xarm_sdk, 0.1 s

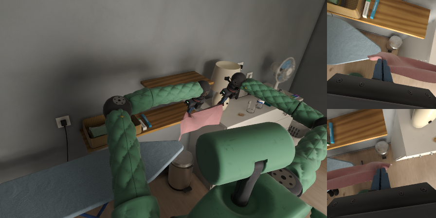R 731 -647 283, 39 2 -92, 2 -100 -1, 2. L 732 -372 283, 39 1 -92, 2 -100 0, 2. Base. Camera -118 344 975, 72 -45 -53, -50 -86 4
right.set_servo_cartesian([730.8, -647.1, 282.8, -179.3, -23.2, 0.6])
right.set_gripper_position(15)
left.set_servo_cartesian([732.5, -371.7, 283.0, 180.0, -22.8, 1.1])
left.set_gripper_position(15)
base.move(0.0, 0.0, 0.0)

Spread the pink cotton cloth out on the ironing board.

right.set_servo_cartesian([730.8, -647.7, 282.8, -179.5, -23.2, 0.7])
right.set_gripper_position(8)
left.set_servo_cartesian([732.7, -371.3, 282.8, 180.1, -22.8, 1.0])
left.set_gripper_position(0)
